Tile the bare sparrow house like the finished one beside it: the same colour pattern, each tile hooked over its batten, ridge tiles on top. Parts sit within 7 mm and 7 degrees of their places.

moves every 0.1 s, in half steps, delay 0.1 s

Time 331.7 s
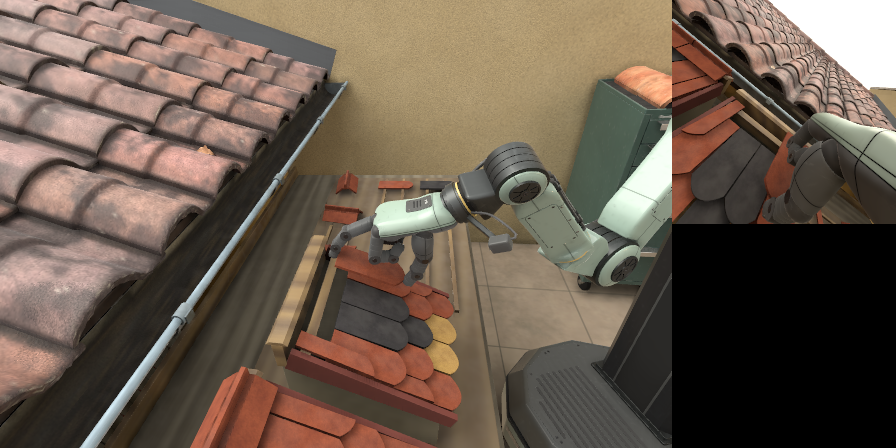C534 R508605368468595508407467515072t518507648i527550576m505646647r487545571e614619387

R476498397
R474508405
R475522434499500502500
R477530464
R487522489
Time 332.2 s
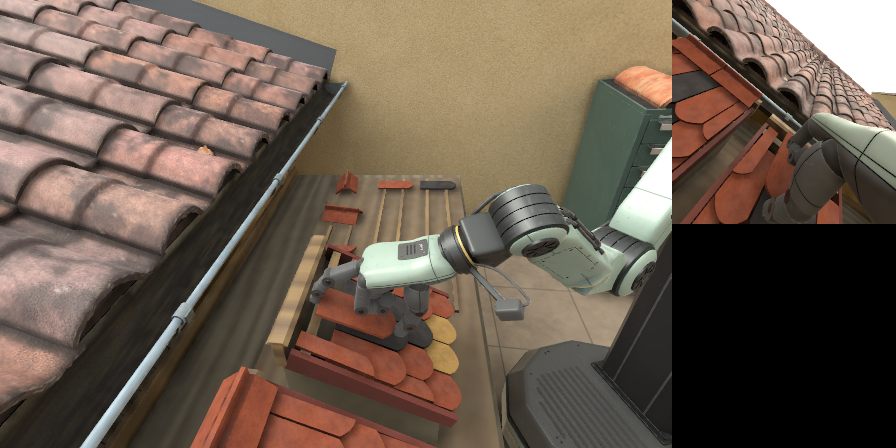C534 R502608347467594508407466515072t518507648i527550576m505646647r487545571e611613377

hold
hold
hold
R496508499502502501500
R491518498
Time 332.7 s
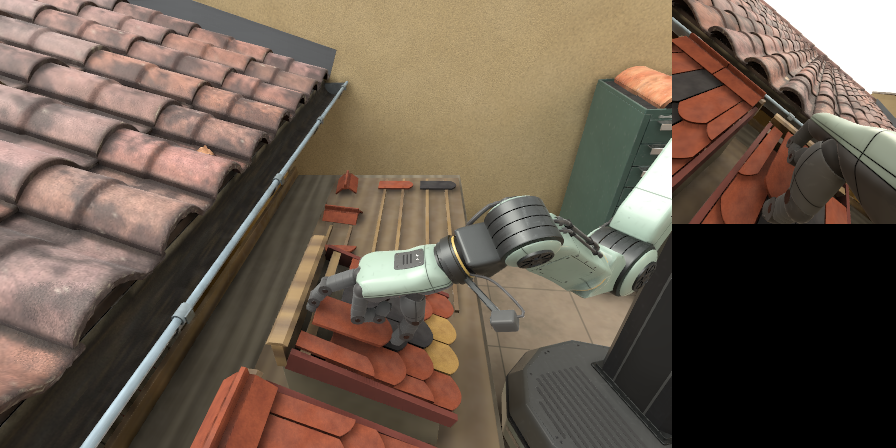C534 R500611347466594509407465515072t518507648i527550576m505646647r487545571e612614377

R491520498
R494514501500502500500
R499506502
hold
R500500500
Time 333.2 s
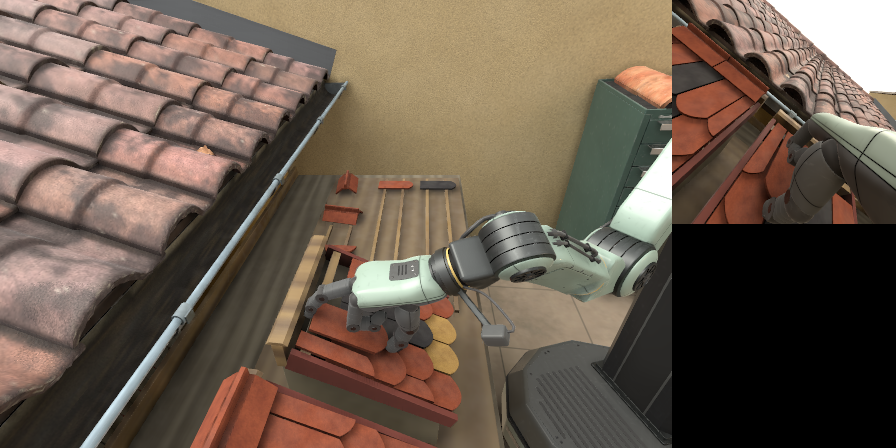C534 R499614347466594509408465516072t518507648i527550576m505646647r487545571e612614377

hold
Rt503494500m500503499
hold
Rt503493500m500504498
Rt501495500m500502499
Rt500497500m501500500
Rt499498500
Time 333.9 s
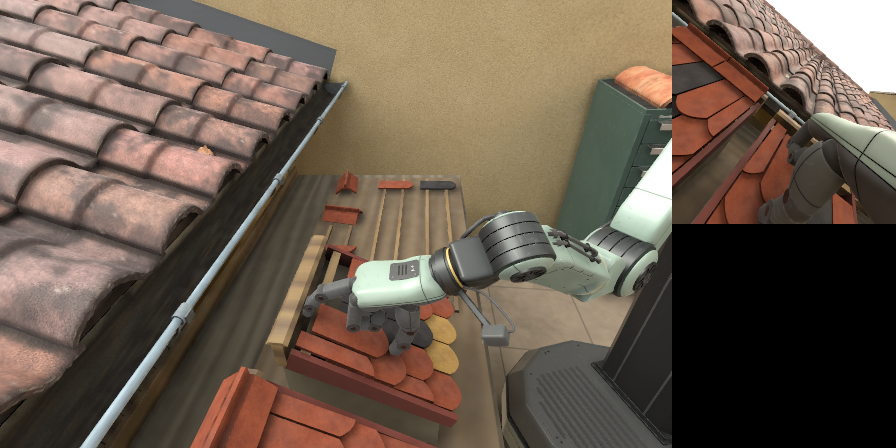C534 R499614347466594509408465516081t521500649i527550576m505650645r487545571e612614377

Rm500499500
hold
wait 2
R503498503502500508500
R508496506503500514500
R510496508504500518500
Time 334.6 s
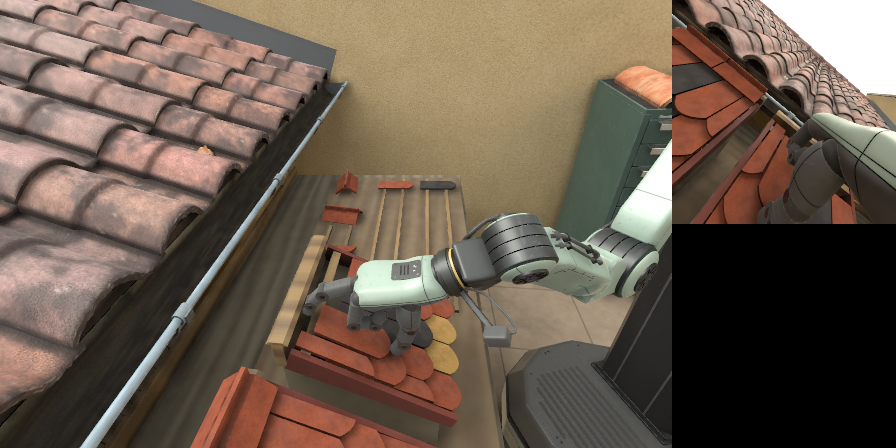C534 R499614348462592511410460516082t520498649i527550576m505649645r487545571e614616378

R508496506504500518500
R507498503503500514500
R504496499503500512500
R500496500503500512500
R496494501501500512500t499501500
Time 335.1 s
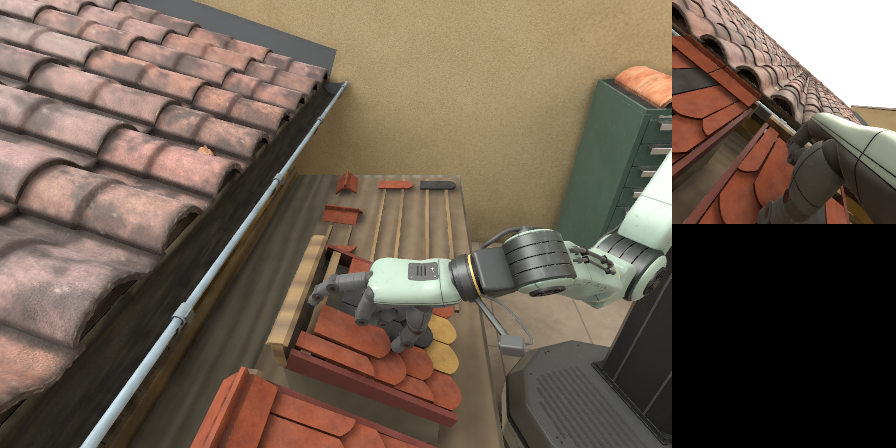C534 R500612348450585513416448514084t520497648i527550576m505649645r487545571e620620380

R494492501501500512500t499503501
R494494501503500512500t499505501
R492494502503500512500t500508501
R492494502503500512500t500509501
R492496502503500512500t501509501
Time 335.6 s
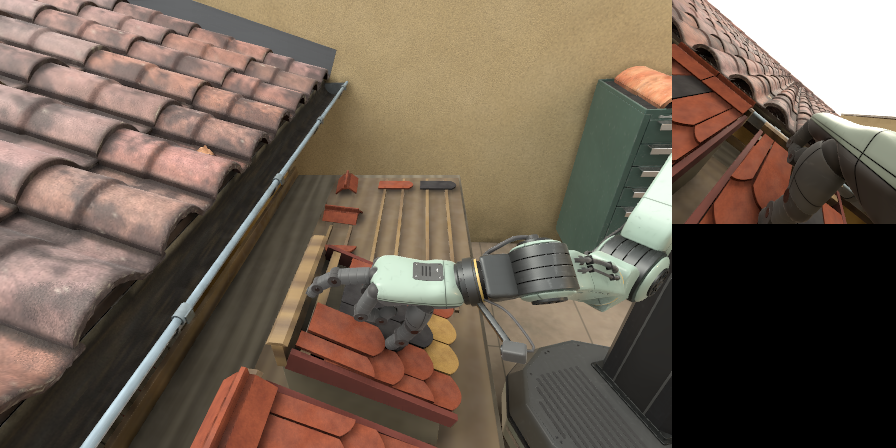C534 R498610349441579515422439513080t519500649i527550576m505649645r487545571e622622380

R494496501502500510500
R496498501501500506500t501502500
Rt501497499
Rt501493499
Rt502492499
Rt502494499
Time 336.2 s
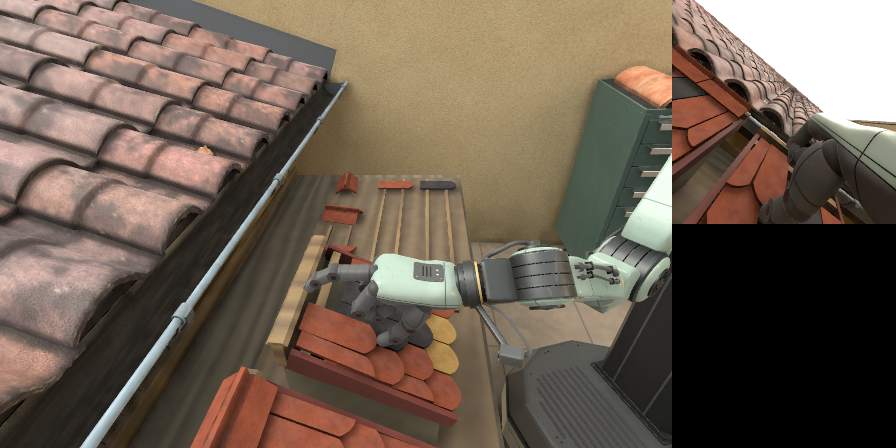C534 R498609349438577516424436513078t520502649i527550576m505649645r487545571e623622381

R509500502499500496500t502494499
R520500506496500491500t501496499
R523504509494500485500t499498500
R521510512494502481500t498501501
R517514512493502479500t498502501
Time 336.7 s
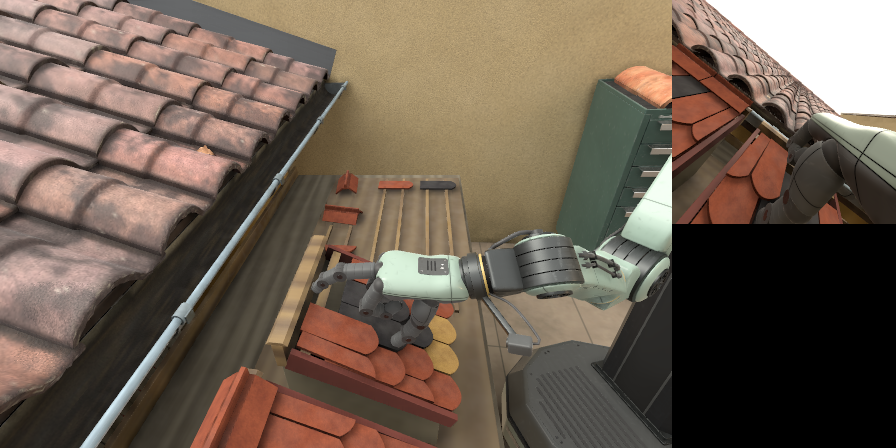C534 R502610350444582513419443515085t521496648i527550576m505649645r487545571e623622381

R517514512495502479500
R517514512495500479500
R517514512494500481500t500501500
R510514510494502483500
R501514506496502484500
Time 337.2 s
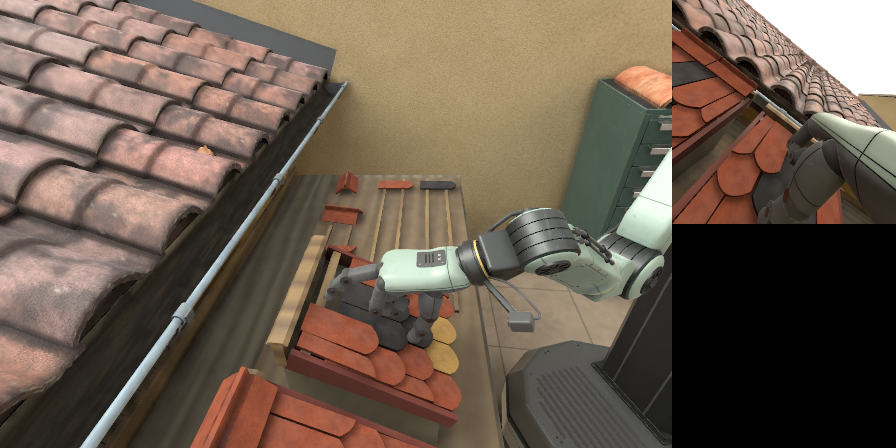C534 R507614353460591508410460519082t520498649i527550576m505649645r487545571e621621382

R497512503499500486500
R496510501498500490500
R495506497499500494500
R499502494
R500504492m501499501
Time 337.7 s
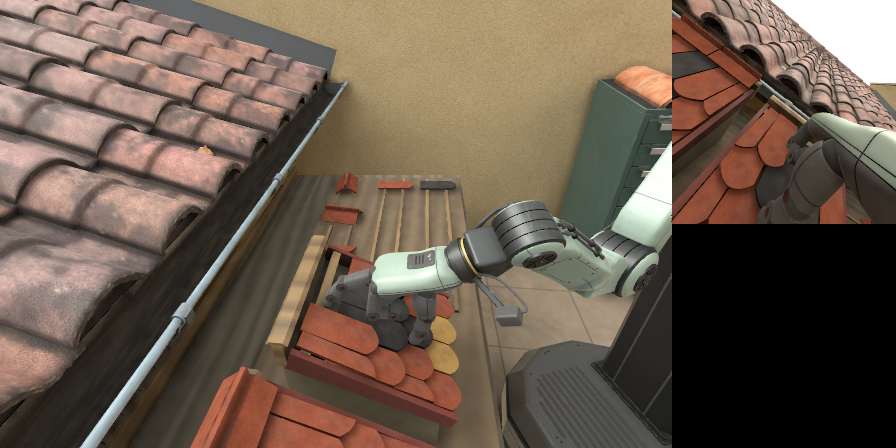C534 R507617353469595507407468520082t520499649i527550576m504649645r487545571e617619382

R503504493m502498501
R505504495m503497502
R507504496m503495502
R507502496m502497502
R507502496m501498501
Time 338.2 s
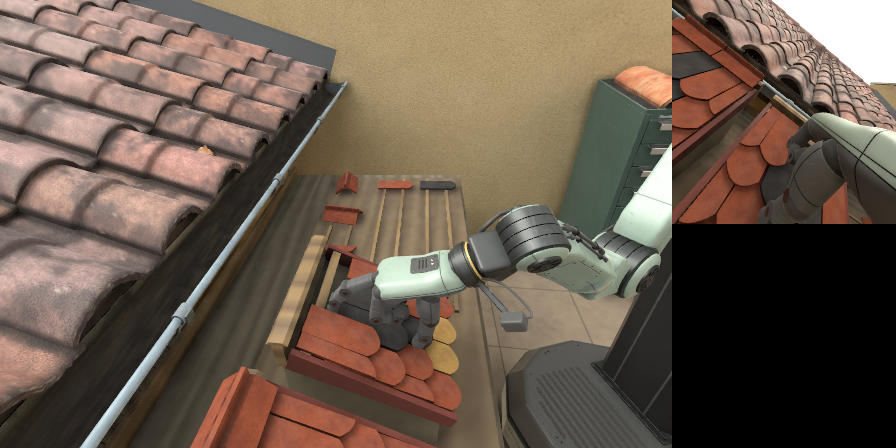C534 R508618352469595507407468520081t520499649i527550576m506647646r487545571e618619381

R503502497m500501500
Rm499502498
Rm498503497
Rm498504497
R501496504m498504497
R506476517m500501500
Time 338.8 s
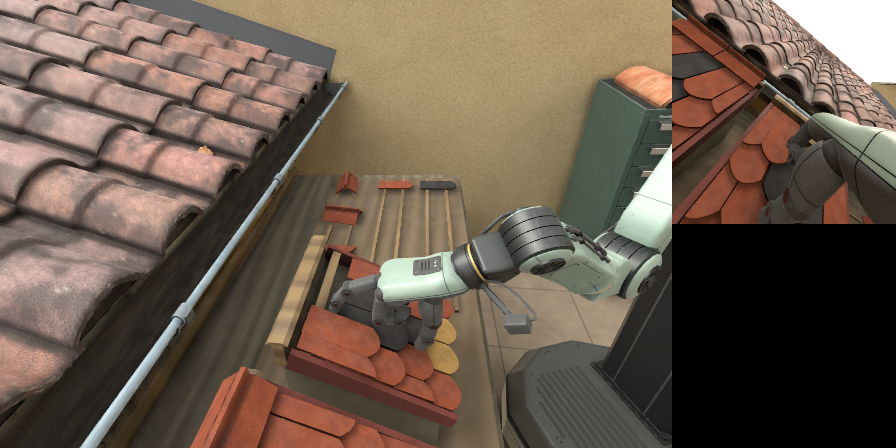C534 R509618351469595507407469520082t520499649i527550576m504650644r487545571e619620381

R512456534m501498502
R505446558
R494448579500500498500
R482456592
R477468598500500498500
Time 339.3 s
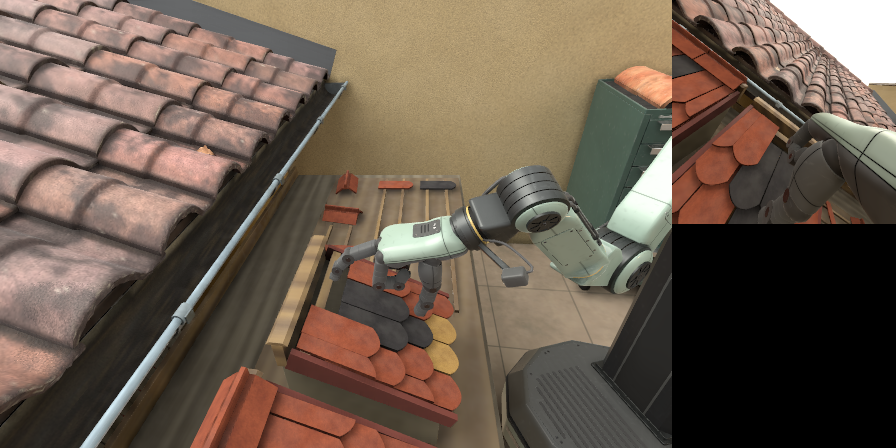C534 R509606366470595506407469519082t520499649i527550576m505649645r487545571e614618387

R475480598
R473488598500498498500
R473496598501498498500
R472502601501500498500
R472512599499500496500
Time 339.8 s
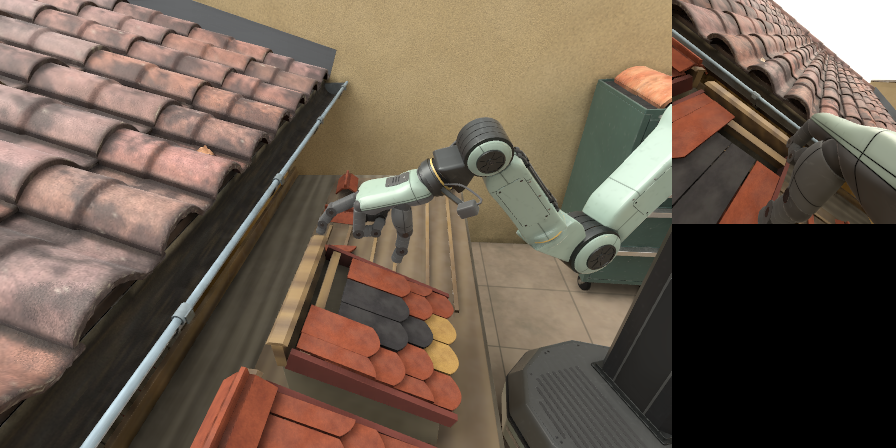C534 R503602393472596506406471518082t520499649i527550576m505649645r487545571e608617401

R473520598
R475526596499498496500
R475532594501498496500
R476538592501498496500
R476546590499498494500
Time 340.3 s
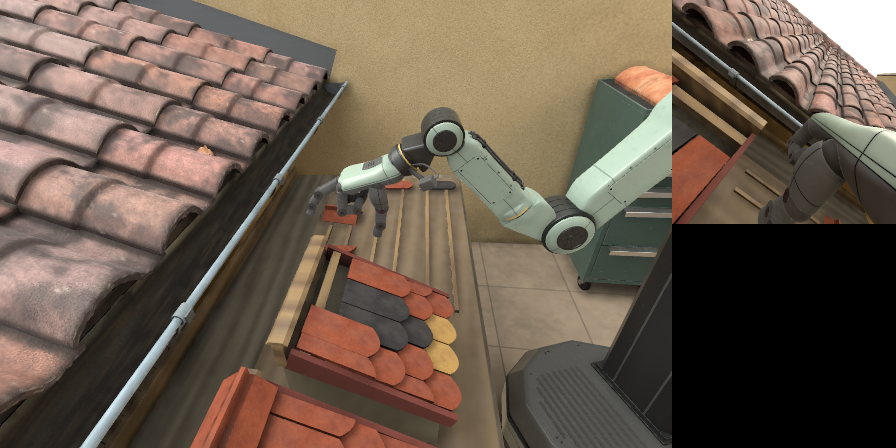C534 R497608418475597505405475517082t520499649i527550576m505649645r487545571e606616412

R477550587499498494500
R478556583500496492500
R480562581500496490500
R481566576499494488500
R482570572499494488500
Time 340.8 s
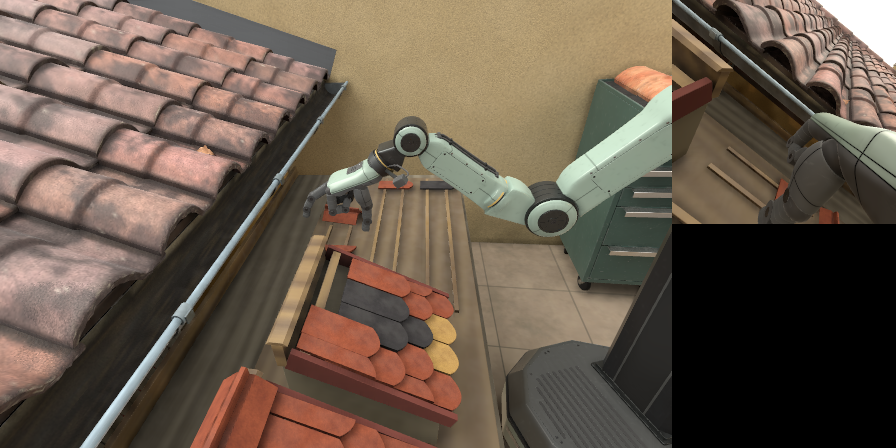C534 R491623441483599503402483514082t520499649i527550576m505649645r487545571e605613424

R485576567499494486500
R485578559498494484500
R487580552498492484500
R491572539499494488500
R495560522500496492500
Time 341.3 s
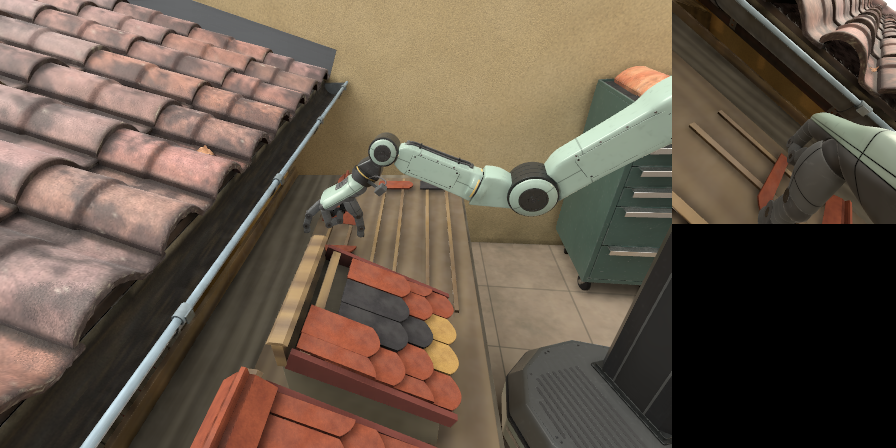C534 R488644459498600500400498508082t520499649i527550576m505649645r487545571e599605434

R498534509501498496500
hold
hold
R500500498
hold
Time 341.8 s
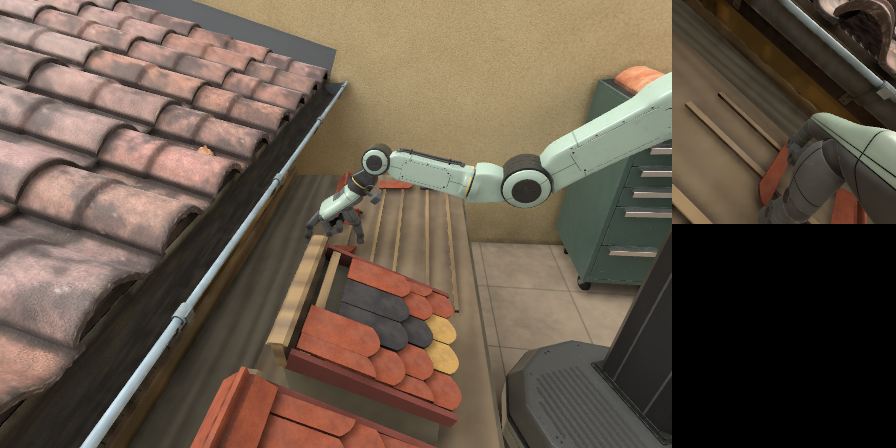C534 R488652462503600500400503506082t520499649i527550576m505649645r487545571e597603436

R500512500
R500522500
R500526500
R500524500
R500516498
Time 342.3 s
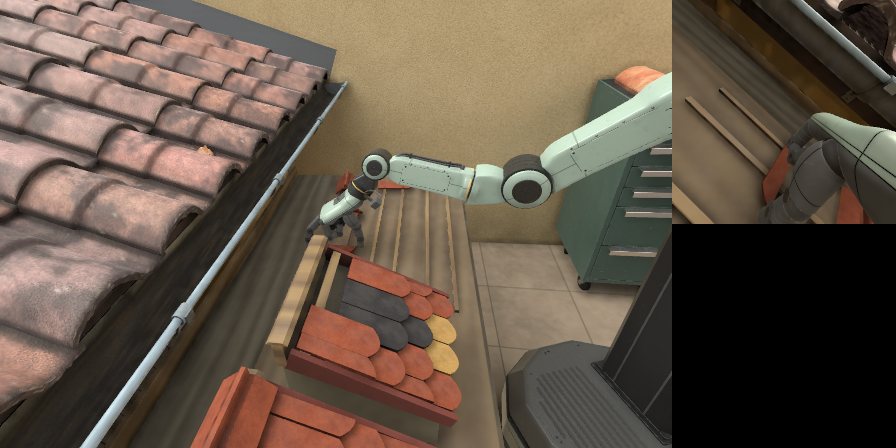C534 R488656462503600500400503506082t520499649i527550576m505649645r487545571e597603436

hold
hold
hold
Rt499505500m500495502
hold
Rt500505500m500495502
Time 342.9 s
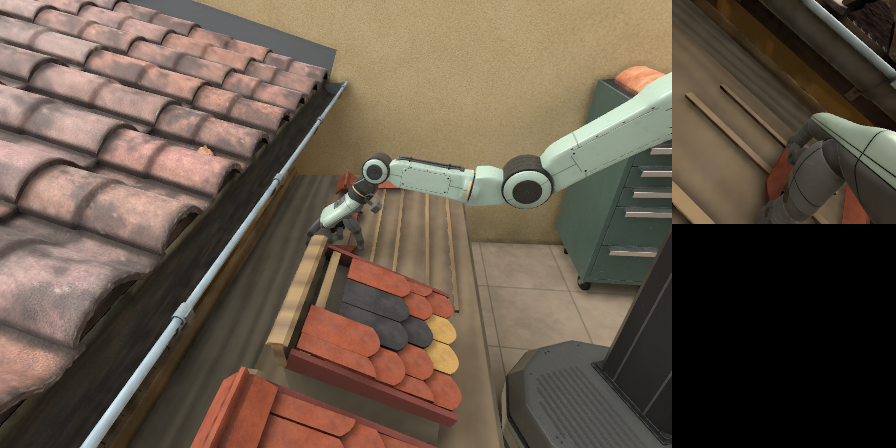C534 R487658462502600500400502506078t519501649i527550576m505647646r487545571e597603436

Rt500504500m500496501
Rt501505500m501496501
Rt501506500m501495502
Rt500507500
Rt500507500
Rt499507500
Rt499507500
Rt498507500
hold
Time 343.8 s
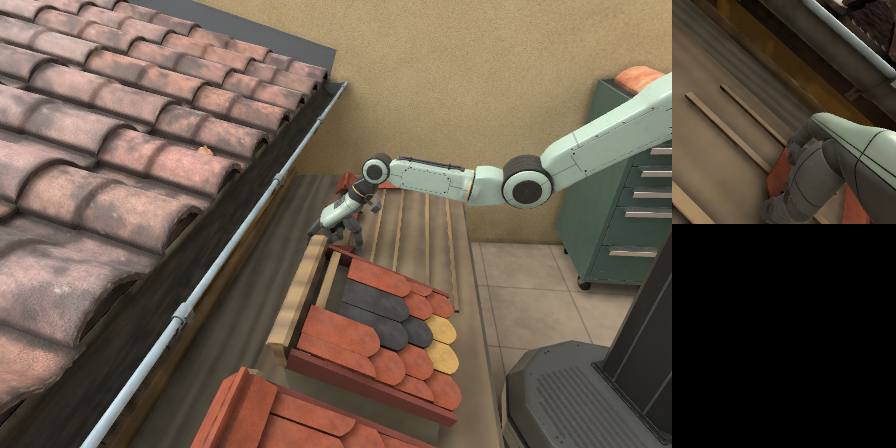C534 R487658462502600500400502506072t520506649i527550576m505645647r487545571e597603436

hold
R500494500
R500486500
R500476500
R500466500
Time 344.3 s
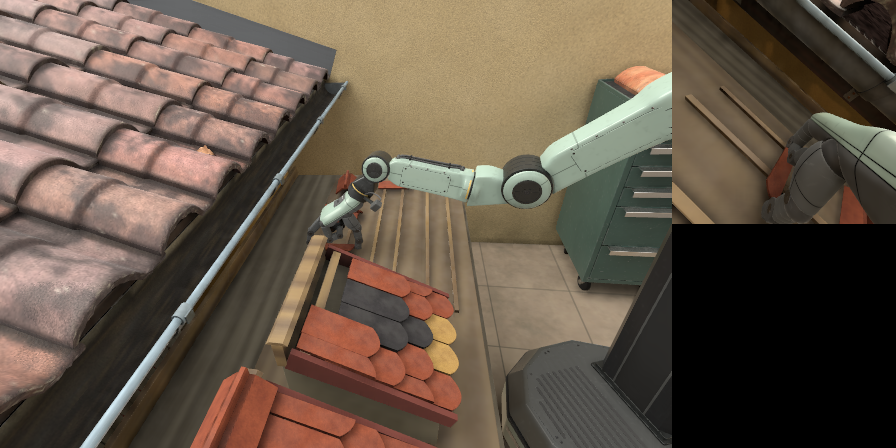C534 R487656462503600500400503506072t519506648i527550576m505645647r487545571e597603436

R500456500
R500454500
R500470500
hold
hold
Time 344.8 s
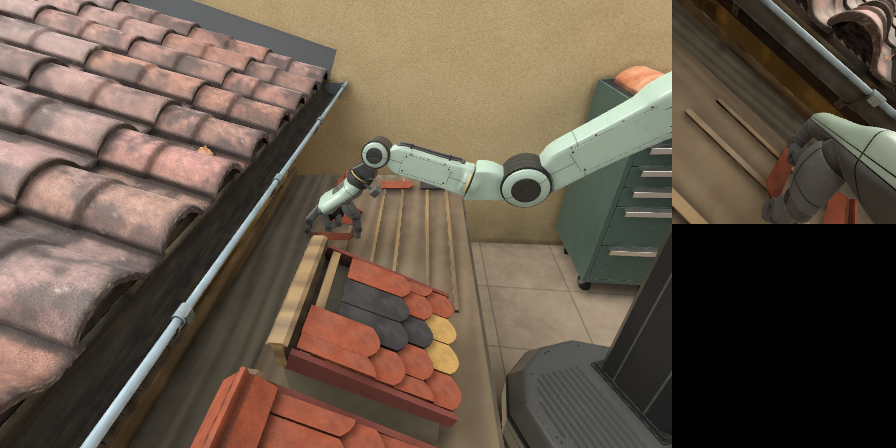C534 R488647462502600500400502506072t519506648i527550576m505645647r487545571e597602436

R506472488501500506500
R514444472501502514500
R521434456503502520500
R525438447503500520500
R526438436503500520500
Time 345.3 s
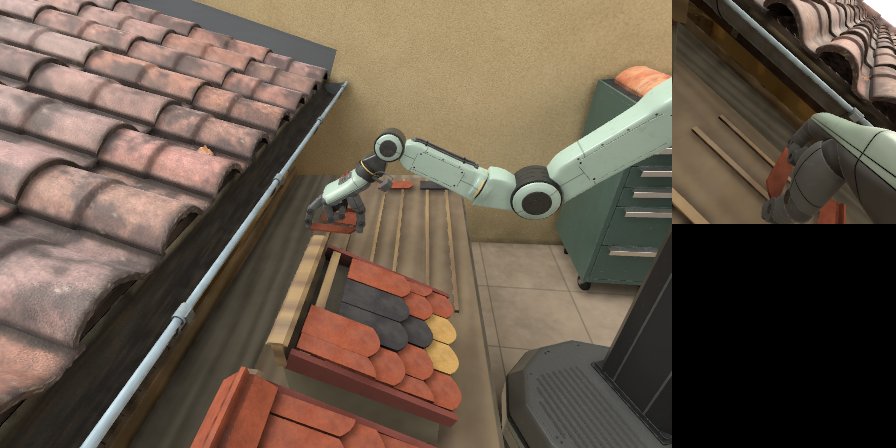C534 R490636456491600502401491507072t518506648i527550576m505645647r487545571e602608433

R530436427503500520500
R533436419502500518500
R534438414502502516500
R535442410501502512500
R532448408502500510500
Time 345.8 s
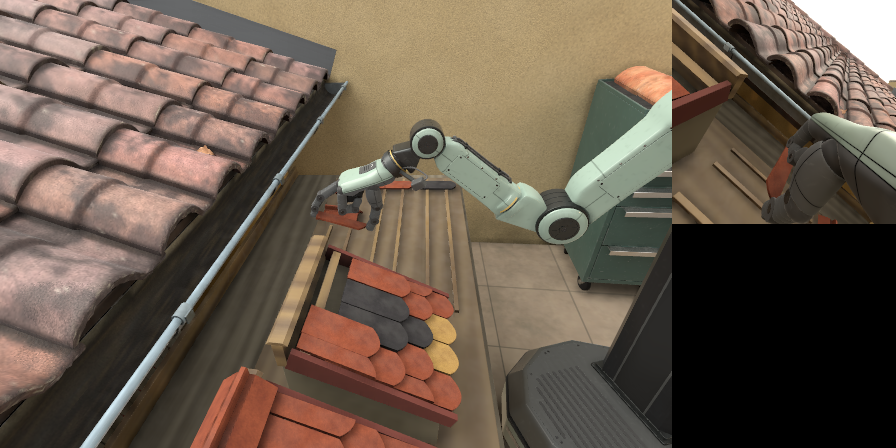C534 R497618435473596505404473507072t518506648i527550576m505645647r487545571e611619422

R532452406502498508500
R533456404499500506500
R533462402499500504500
R532470400501500504500
R528482399
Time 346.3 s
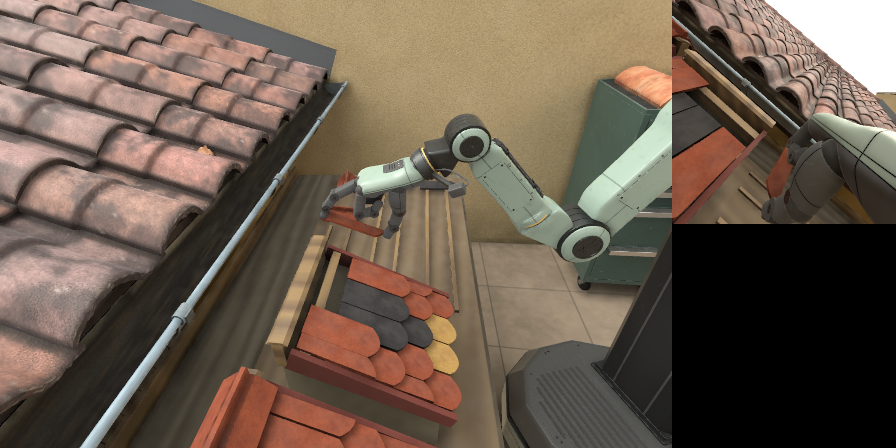C534 R506606406466594507406466507072t518506648i527550576m505645647r487545571e616622407

R526496400500500502500
R516512418
R503528450
R497530478
R497516495
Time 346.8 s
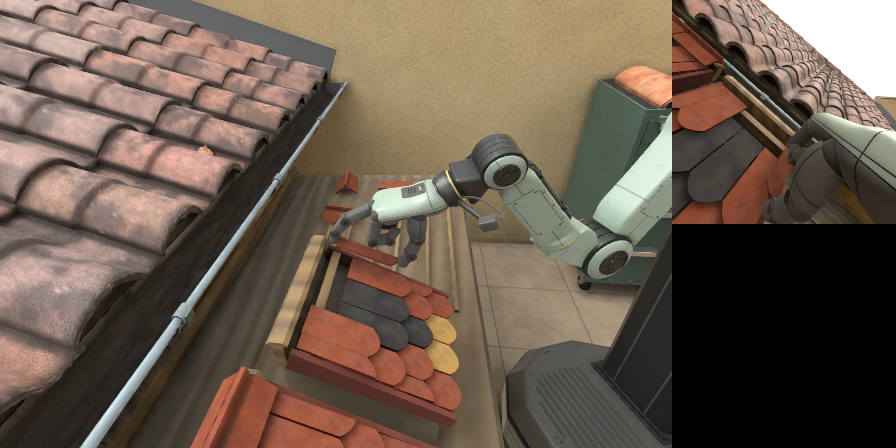C534 R509609388465594507407465507072t518506648i527550576m505645647r487545571e619624399

hold
hold
hold
R499508504499502504500
R497516507497506505500
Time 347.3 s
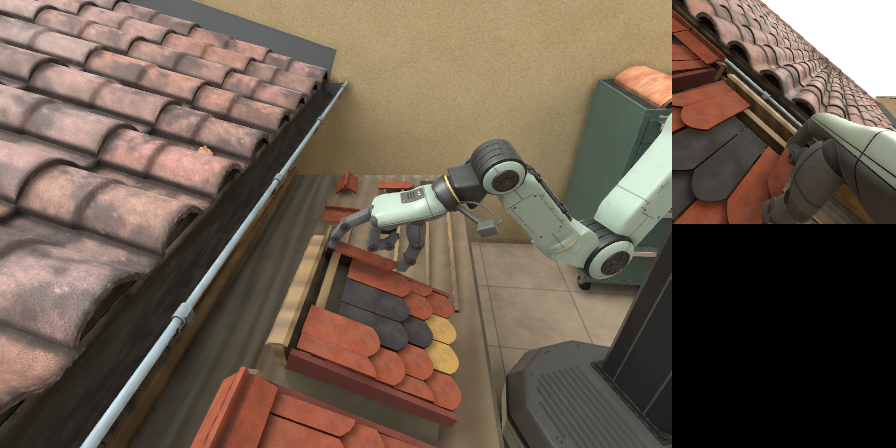C534 R509610388464593507407464508072t518506648i527550576m505645647r487545571e621625399

R496520507
R495516503500502502500
R496510501
hold
hold
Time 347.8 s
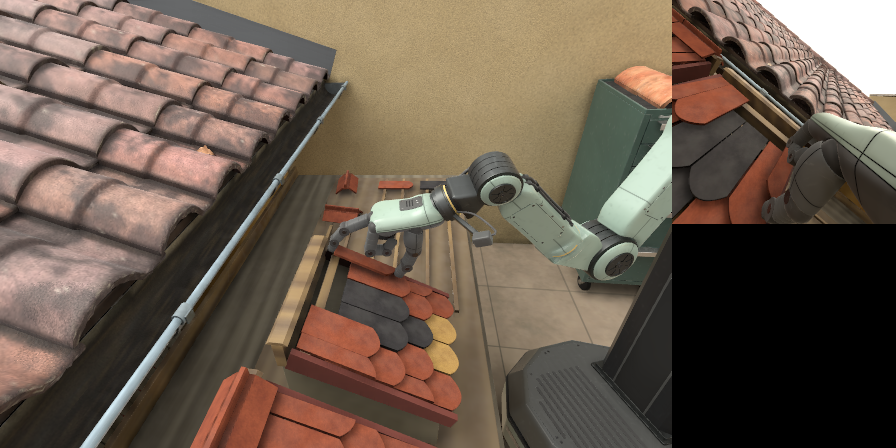C534 R508614389463593507408463510072t518506648i527550576m505645647r487545571e623626400

Rt502494500m500503499
Rt504494500
Rt503494500m500504498
Rt501495500m500502499
Rt499498500
Rt498499500
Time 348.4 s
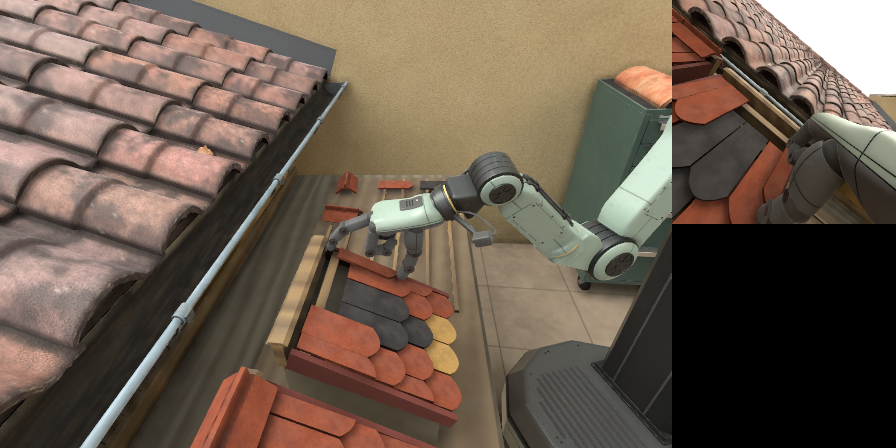C534 R508614389463593507408462510082t521499649i527550576m505649645r487545571e623626400

hold
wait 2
R503500503499500504500
R506498507500500508500
R507496511503500512500
R509496510504500516500
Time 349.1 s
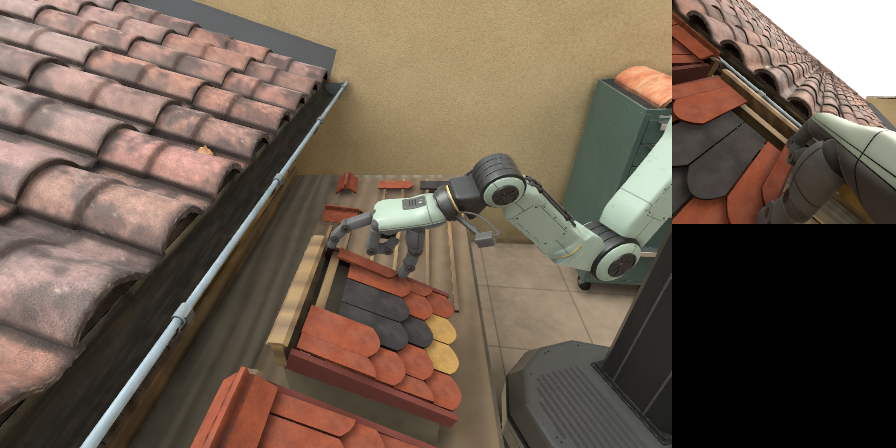C534 R509613390458590508410458510082t520498649i527550576m505649645r487545571e626628401

R507498504504500516500
R504498499503500514500
R500496498503500512500
R496494499502500510500
R492494500501500512500t499503501
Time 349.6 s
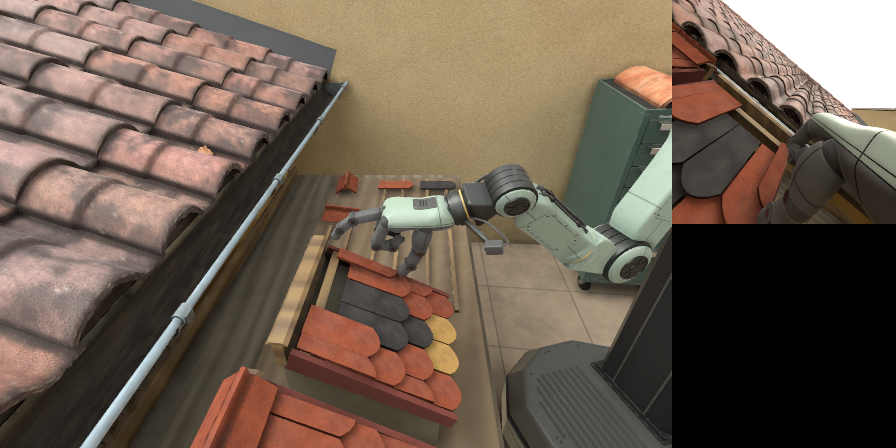C534 R509612391448585510415447509083t520497648i527550576m505649645r487545571e632630401

R494494499501500512500t499504501
R494496499503500512500t500506501
R492496500503500512500t500507501
R492496502503500512500t501507501
R492496502503500512500t502505500
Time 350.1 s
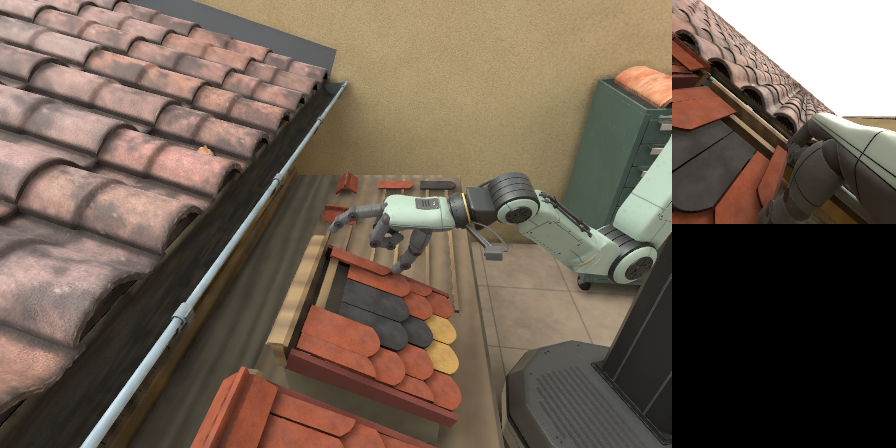C534 R507609391440579512421439508081t519500649i527550576m505649645r487545571e635631402

Rt502503500
Rt502499499
R498502500t502495499
hold
Rt502498500
R500502498t501500501
R506500490497502497500t501501501
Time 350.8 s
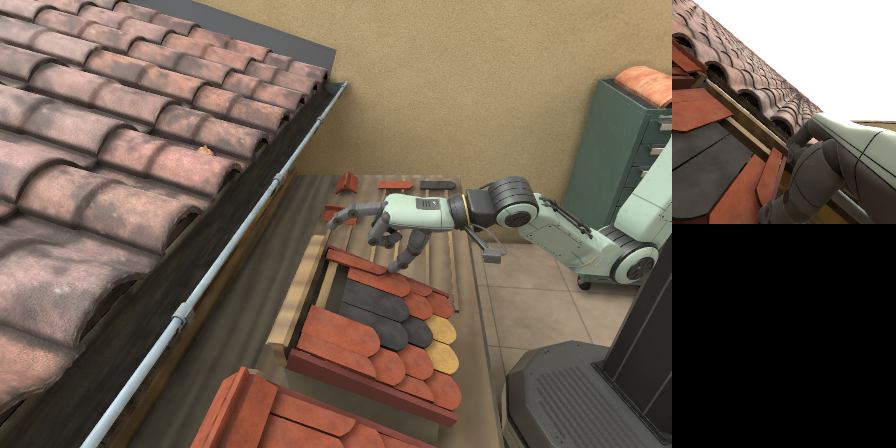C534 R506609391437577513424436507080t520500648i527550576m505649645r487545571e636632402

R512500481496504491500t501502501
R515504474494504485500t500499500
R517512467494504481500t499498500
R515514468494506481500
R515516468495506479500
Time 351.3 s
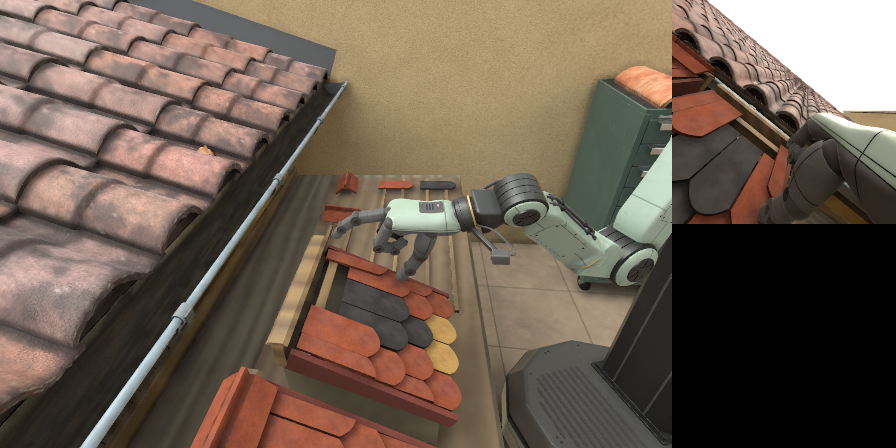C534 R510610385445583511418444512080t521500649i527550576m505649645r487545571e633631399

R515516468495506479500
R514518470494504481500
R508516480494504483500
R501514487496502484500
R497512495497500486500
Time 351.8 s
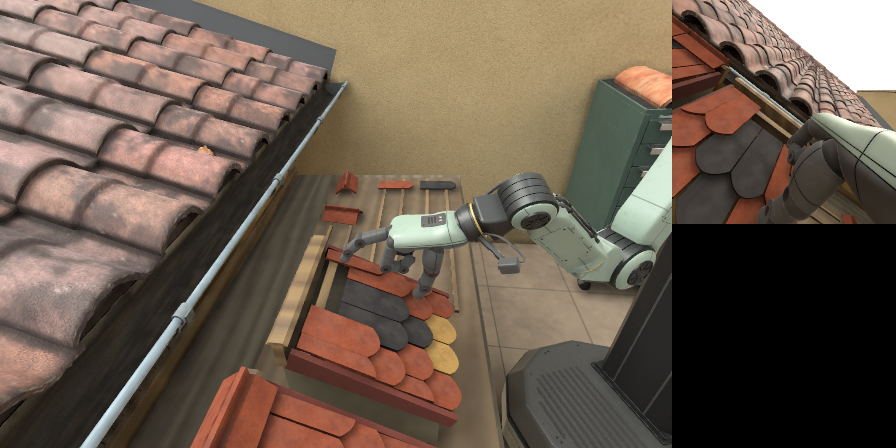C534 R514615377462592508410461519081t520499649i527550576m505649645r487545571e628628394

R496510499497500488500
R497506503
R499502506
R502500508
R502500510
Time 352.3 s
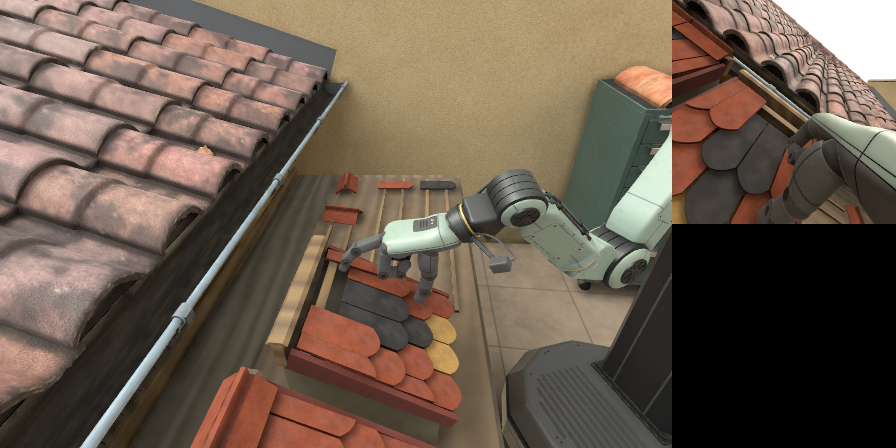C534 R514618377469595507407468520081t520499649i527550576m505649645r487545571e624626394

hold
hold
hold
R503492497500500502500
R507486494501500506500
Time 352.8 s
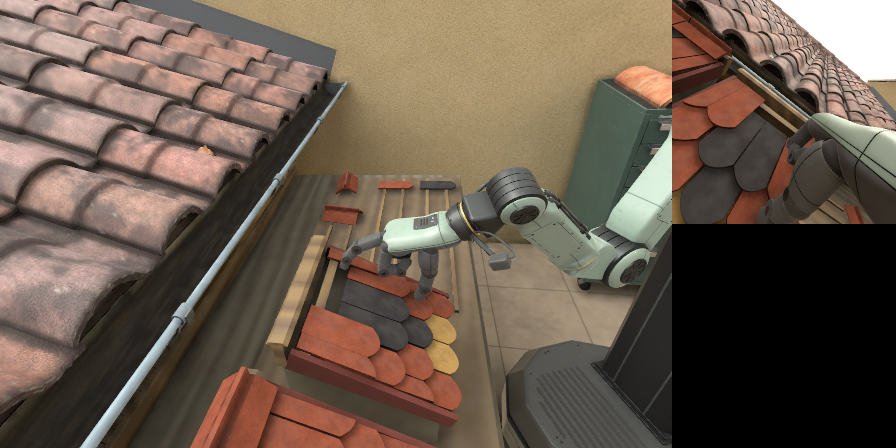C534 R514618378469595507407468520081t520499649i527550576m505649645r487545571e625626395

R509484494502500510500
R509484496502500510500
R506490499
hold
hold
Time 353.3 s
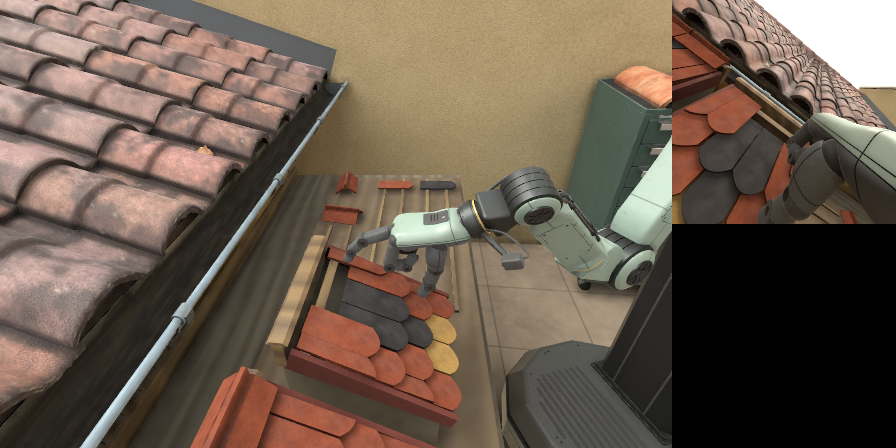C534 R516614377463593508409462519081t520499649i527550576m505649645r487545571e627627394

hold
hold
R509482510
R518468527499500496500
R521472557498500492500
R520486586498498490500
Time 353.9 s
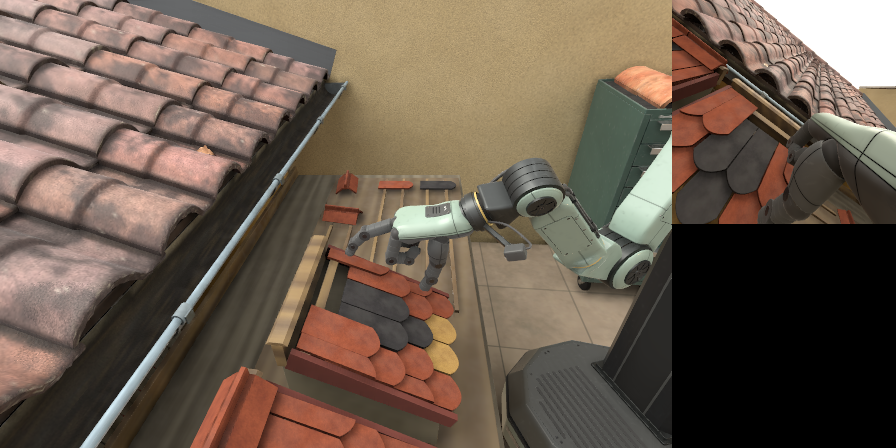C534 R517611380464593508409463519081t520499649i527550576m505649645r487545571e626627395

R519498600497498488500
R518504603499500488500
R516508603499500488500
R514512604499498488500
R514514604499498488500
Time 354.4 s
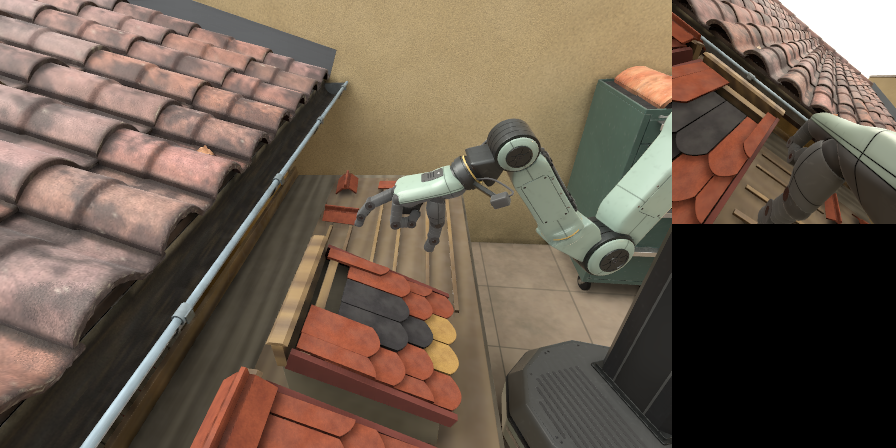C534 R523610406474596505406473519081t520499649i527550576m505649645r487545571e625628406

R511514602497500488500
R511516602497500488500
R514516604500500490500
R513518602500500490500
R511520602500500490500
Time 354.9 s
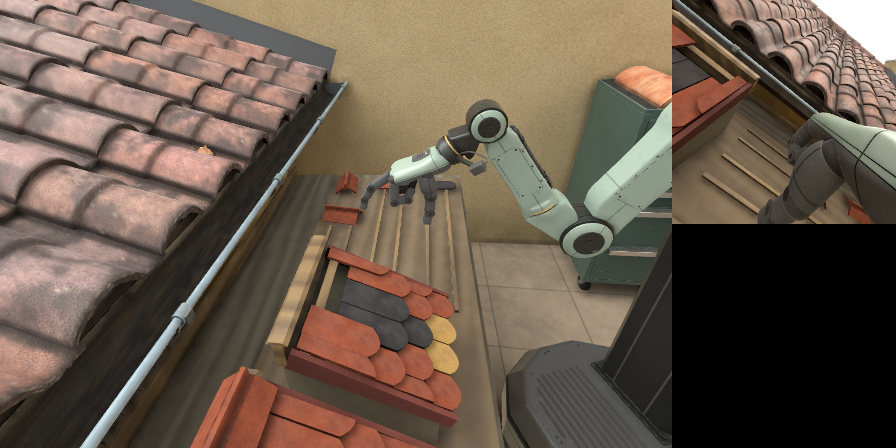C534 R528615437485599503403484518081t520499649i527550576m505649645r487545571e624626422

R511520602500498492500
R511520602498498492500
R513522602499500494500
R511522602501500494500
R511522600501500494500
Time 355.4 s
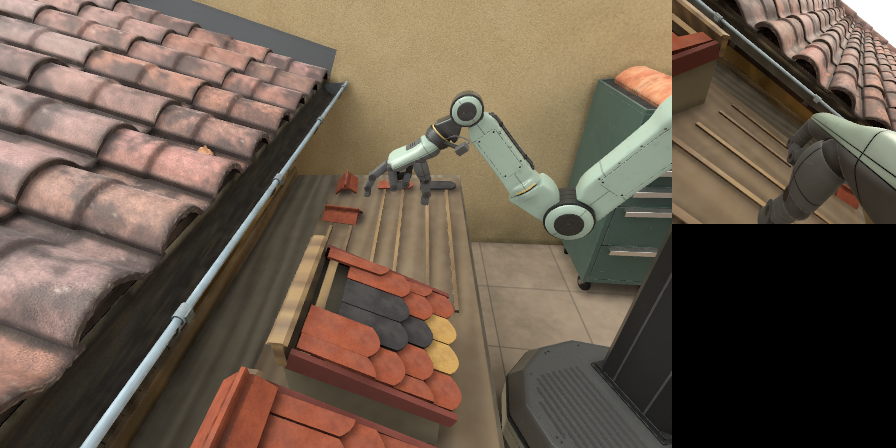C534 R532620462492600501402492517081t520499649i527550576m505649645r487545571e624624433

R511522600501500494500
R511524600
R513524600499500496500
R513524600
R511526600501500498500
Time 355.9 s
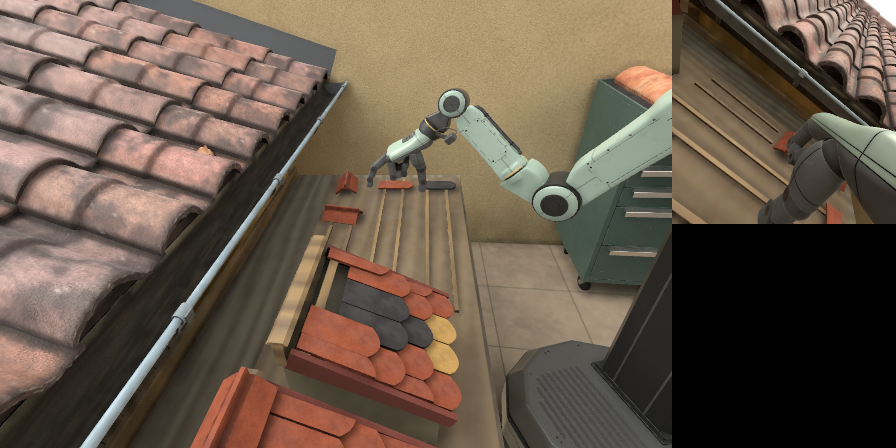C534 R536627490497600500401497516081t520499649i527550576m505649645r487545571e624619446

R511528600501500498500
R510528598501500498500
R510528598501502498500
R510530598501502498500
R510532598501500498500
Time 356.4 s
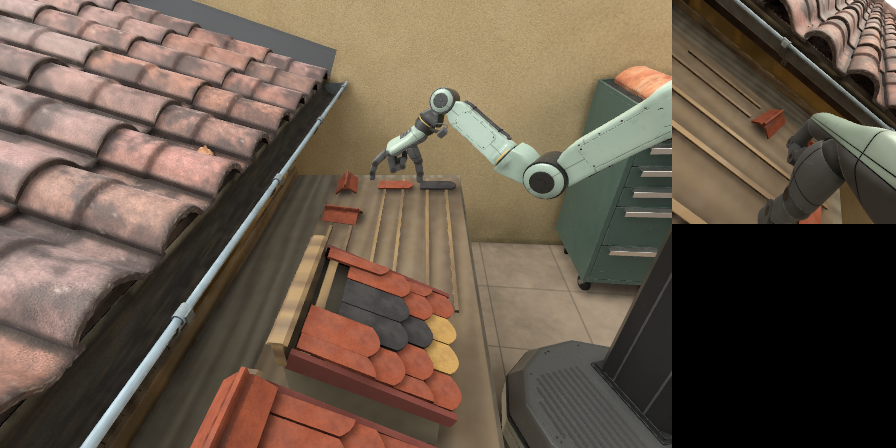C534 R540636520500600499401501516081t520499649i527550576m505649645r487545571e623610463

R510536598
R510536588
R508538578502500500500
R504542563
R502546543
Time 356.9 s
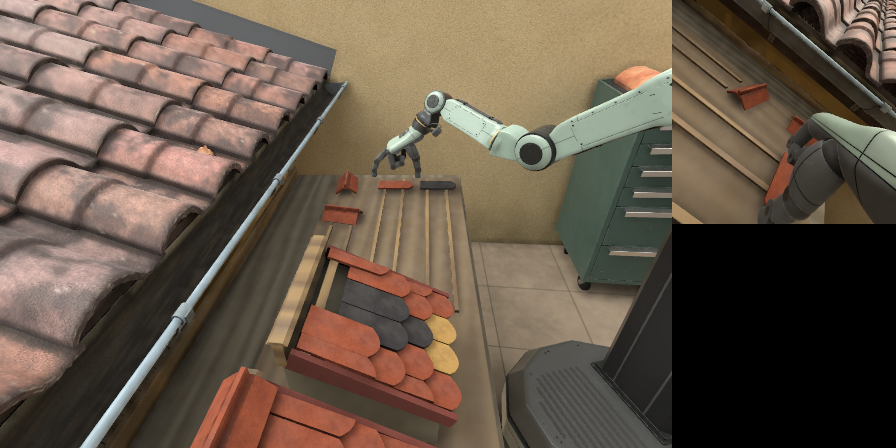C534 R543645543502600499401502515081t520499649i527550576m505649645r487545571e623599475

R501536522
hold
hold
hold
hold
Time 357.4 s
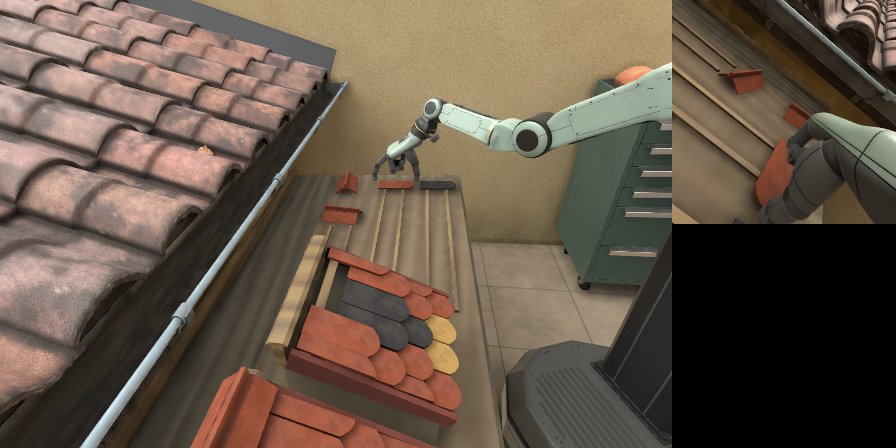C534 R544652549502600499401502516081t520499649i527550576m505649645r487545571e622594479

hold
R500514500
R500526500
R500530500
R498524500
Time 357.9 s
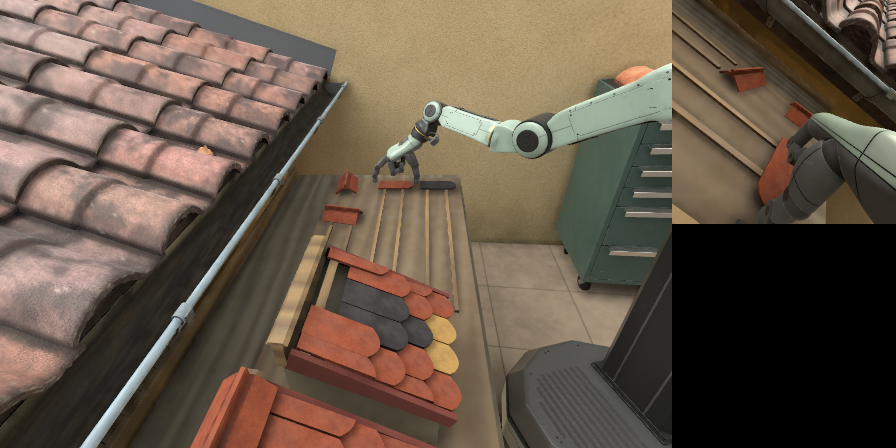C534 R544655549502600500401502516081t520499649i527550576m505649645r487545571e622594479

R500516498
hold
hold
hold
Rt499503500m500495502
hold
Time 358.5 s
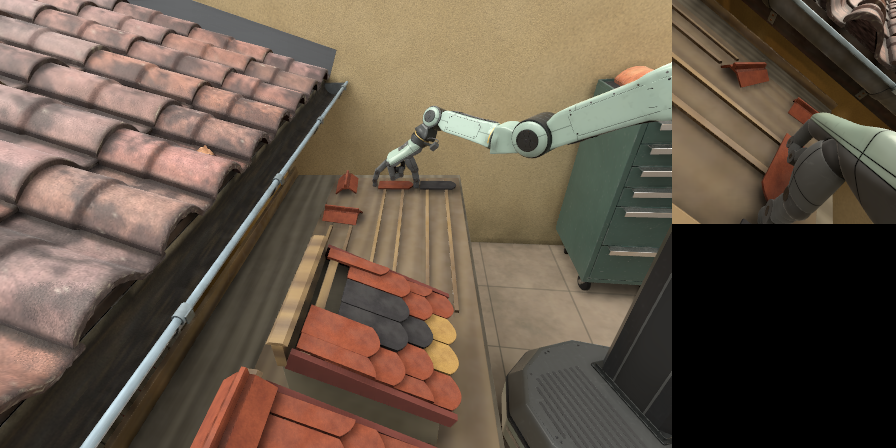C534 R544658549502600500401502516081t520499649i527550576m505649646r487545571e622594479

hold
Rt500503499m500496501
Rm500496501
Rt500503499m500496501
Rt499507500m499495501
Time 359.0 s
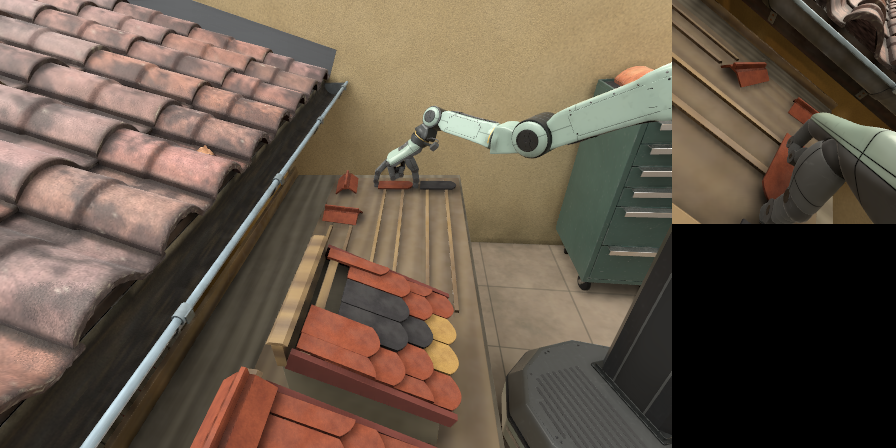C534 R544658549502600500401502516075t519502649i527550576m505643647r487545571e622594479

Rt499511500
hold
Rt499510500
Rm501495501
Rt499507500m502495501
